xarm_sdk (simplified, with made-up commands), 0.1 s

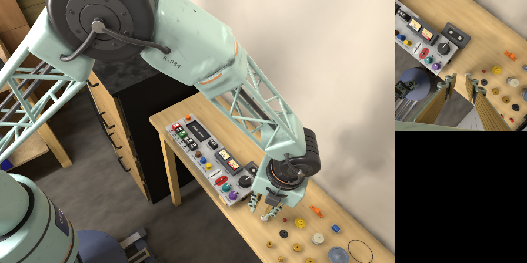R 695 -399 86, -2 10 -99, 53 -84 -10, 32. Base. Camera 331 -625 947, 33 54 -78, 84 -55 -2
arm.set_servo_cartesian([695.5, -399.2, 86.3, -174.4, -2.2, 31.9])
arm.set_gripper_position(155)
base.move(0.0, 0.0, 0.0)

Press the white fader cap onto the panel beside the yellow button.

arm.set_servo_cartesian([712.2, -408.3, 87.3, -179.3, -0.2, 31.5])
base.move(0.1, 0.0, 0.0)
